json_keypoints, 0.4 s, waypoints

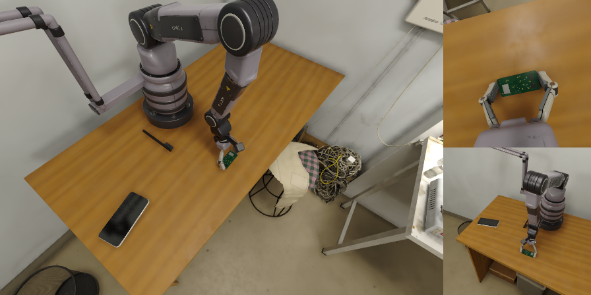R 341 -41 10, 34 0 -94, 1 -100 0, 74. Camera 506 -379 648, -28 47 -84, 80 60 6
{"arm": {"points": [300.9, -40.9, 122.6, 340.9, 6.5, 9.6, 341.4, -87.5, 9.4]}}

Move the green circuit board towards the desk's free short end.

{"arm": {"points": [300.8, -40.9, 163.7, 340.9, 0.4, 50.8, 341.2, -81.2, 50.5]}}
